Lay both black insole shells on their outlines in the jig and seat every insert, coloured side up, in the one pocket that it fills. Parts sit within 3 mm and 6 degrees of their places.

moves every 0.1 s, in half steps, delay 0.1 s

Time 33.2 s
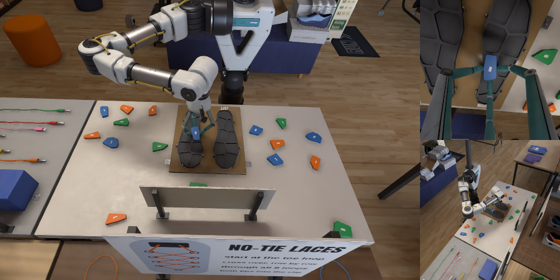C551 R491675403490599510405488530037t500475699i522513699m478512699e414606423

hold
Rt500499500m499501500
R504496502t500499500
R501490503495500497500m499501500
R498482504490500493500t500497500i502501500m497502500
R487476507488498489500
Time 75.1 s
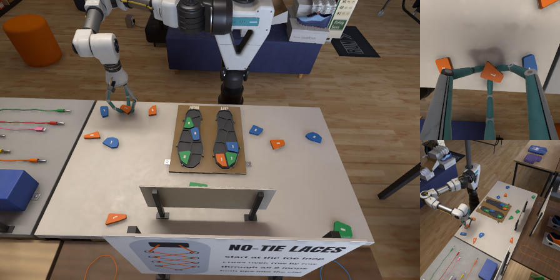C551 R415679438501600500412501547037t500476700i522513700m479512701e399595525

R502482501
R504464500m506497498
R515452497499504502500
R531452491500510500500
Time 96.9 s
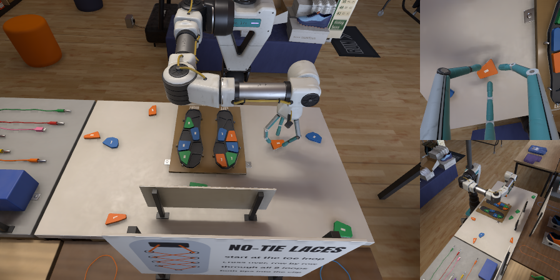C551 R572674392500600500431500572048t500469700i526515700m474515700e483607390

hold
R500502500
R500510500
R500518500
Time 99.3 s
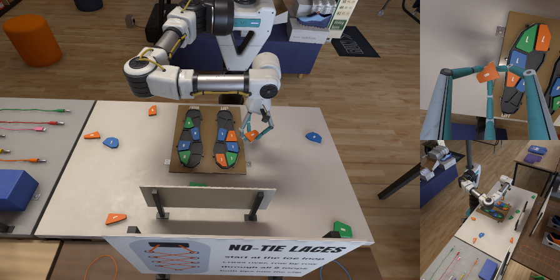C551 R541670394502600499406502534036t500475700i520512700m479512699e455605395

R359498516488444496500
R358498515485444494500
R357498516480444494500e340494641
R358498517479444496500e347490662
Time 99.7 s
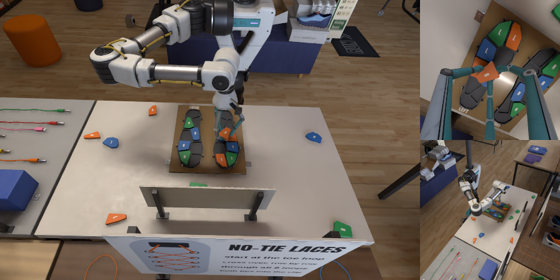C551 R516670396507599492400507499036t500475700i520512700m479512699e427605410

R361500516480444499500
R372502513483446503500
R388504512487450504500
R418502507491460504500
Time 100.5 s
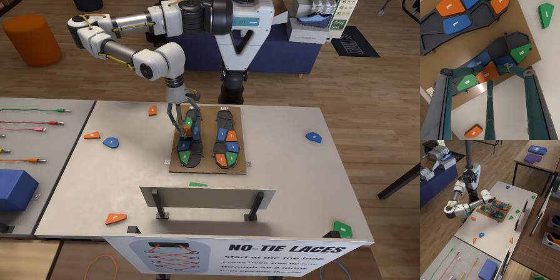C551 R482671398513597482414503450036t500475700i520512700m479512699e396603455

hold
hold
R502502501
R501506498499498502500i496496499m505496499
R501510498
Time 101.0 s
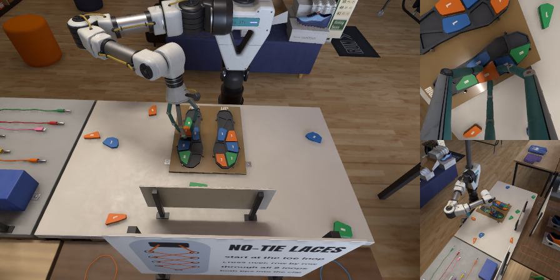C551 R481671398513597482414502449036t500475700i520512700m479512699e396603455

R501510498
R501508503
R500506504
R499502506
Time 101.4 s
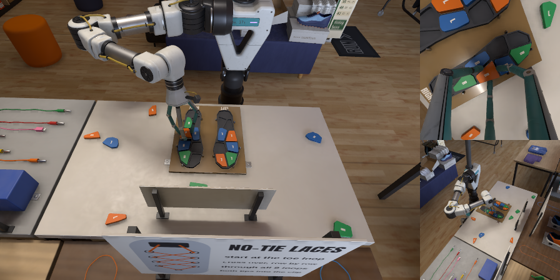C551 R481673397513598482414501448036t500475700i520511700m479512700e396603455

R499500506t500503499i496498499m503497499
Rt500501500i499499500m501499500
Rt500499500i501500500m500501500
Rt500499500i501501500m499501500
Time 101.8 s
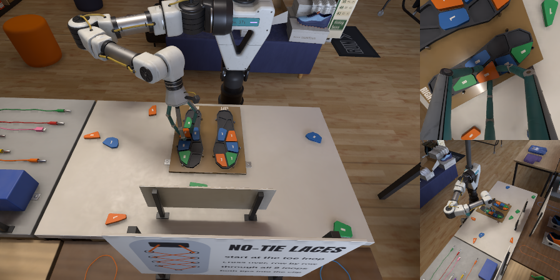C551 R481674398513597482414501448036t500475700i521512700m479512700e395603456

Rt500498500i502501500m498501500
Rt500497500i502501500m498501500
Rt500496500i503501500m497501500
Rt500495500
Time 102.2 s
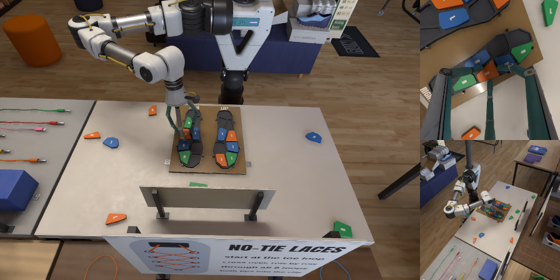C551 R481674398513597482414501448041t500473699i523513700m477513700e395603456

hold
Rt500496501
Rt500497501
R504492500505500503500
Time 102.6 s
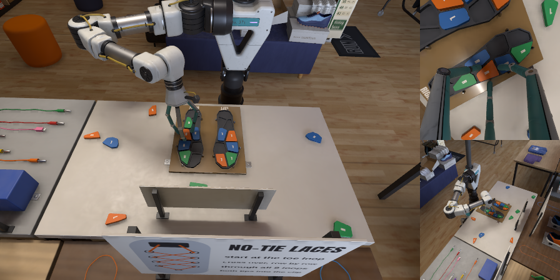C551 R481674398513597482414501448046t500469699i525514700m475514700e395603456

R505486498512498508500m499501500
R509480487516492513500t500500499i502501500
R512480472515482514500t500502500m500501500
R519484449513466514500t500503500i501501500
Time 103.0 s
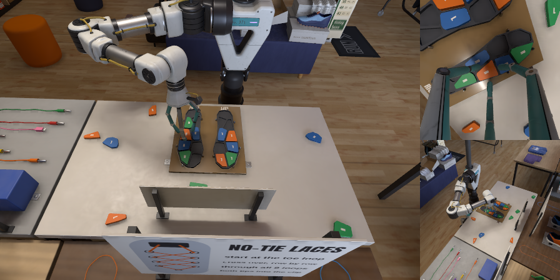C551 R481672397508599489416501446049t500468699i526514700m474515700e398603450

R528492424511450513500i499500499e547498409
R535496401510440512500
R539498385508436511500
R540496379505434507500
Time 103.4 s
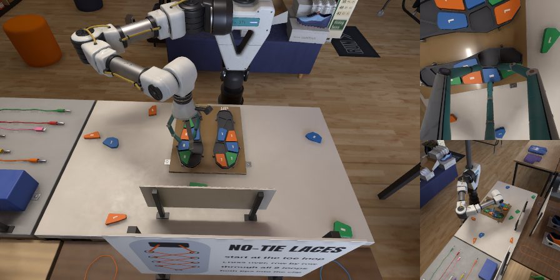C551 R485671383503600498436500423047t500470700i525514699m474515700e406603433

R541498377502434505500
R540500379499432502500
R539502381497432501500
R537508389497434501500
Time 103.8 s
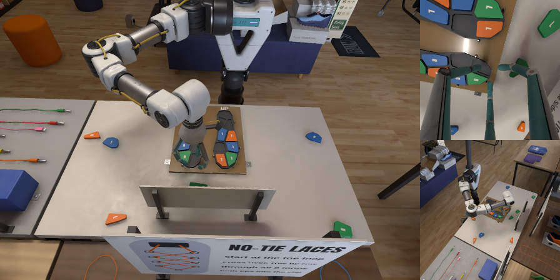C551 R492671361500600501473502404047t500470700i525514699m474515700e420604416

R532514402497438501500
R523516429497450501500
R515514454497466501500
R509508478496482498500
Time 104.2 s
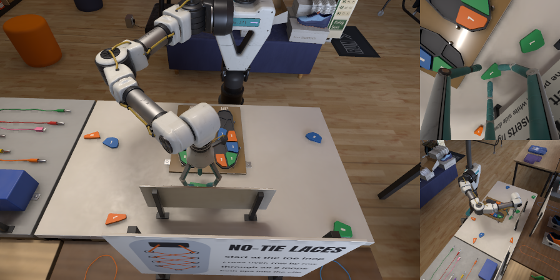C551 R497674344500600502508502400047t500470700i525514699m474515700e433605406

R504502493498492499500
R502498501
hold
hold
R504502502
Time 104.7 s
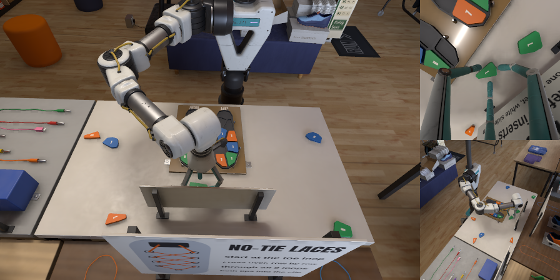C551 R498675342500600501514501401047t500470700i525514699m474515700e435605405

R503508499
R503518499
R502522501
R502520501
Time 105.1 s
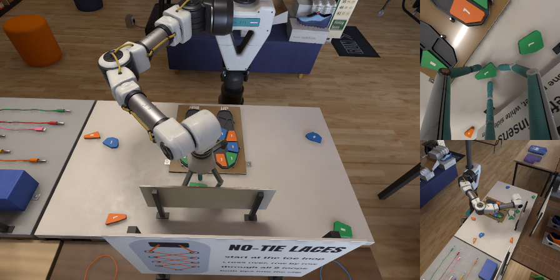C551 R498677342500600501514501401047t500470700i525514699m474515700e435606405

R502512501t500504500i498499500m503498500
Rt500506500i496498500m505497500
R503500504t500506500i496498500m505497500
Rt500506500i496498500m505497500
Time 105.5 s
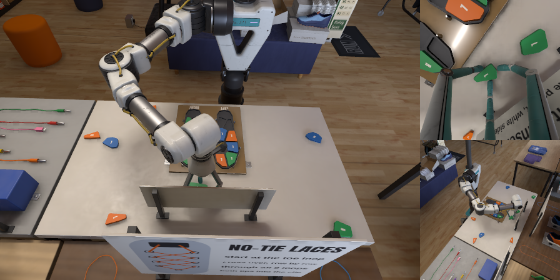C551 R498679342500600501514501401038t500475700i523513699m478513700e435607405

Rt500506500i496498500m505497500
Rt500500499i499500500m501499499
Rt500505498i495497498m507495497
hold
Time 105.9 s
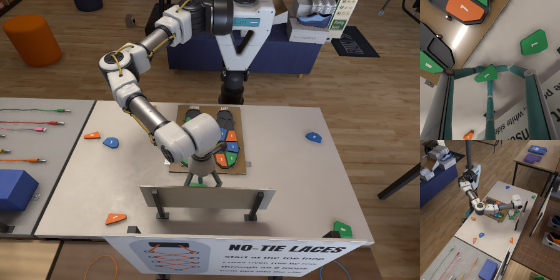C551 R498679342500600501514501401035t500477700i521512700m479513700e435607405

R502494501m506496498
R502480501e497486501
R503464504498502499500
R506452514499508502500
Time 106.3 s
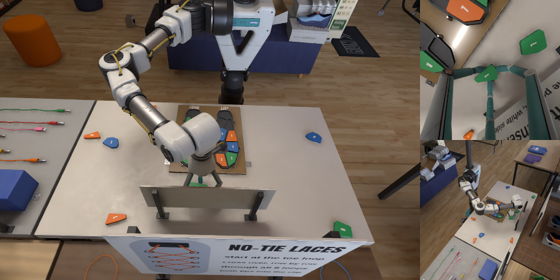C551 R498678342500600501514501401034t500478699i521512699m480512700e435607405

R511452531500518500500
R522464554500534500500
R531482579500546500500
R543494605500556500500
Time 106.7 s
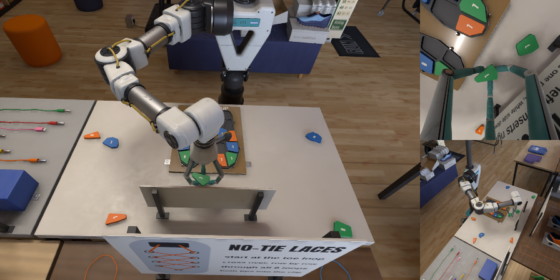C551 R500671348500600500500500400034t500478699i521512699m480512700e433603406

R551498620498560499500
R552498630496562500500
R553498633496562500500
R551498632494562499500
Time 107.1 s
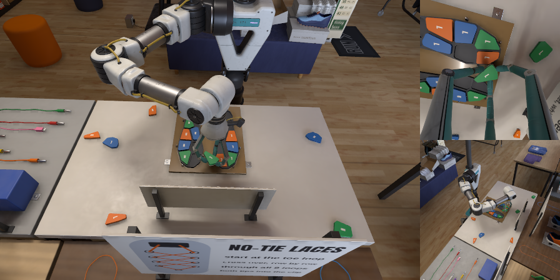C551 R508671369500600497464497407034t500478699i521512699m480512700e429604409

R551498632492562498500
R553498633493562496500e512498490
R552498630493562496500
R548500621496562495500
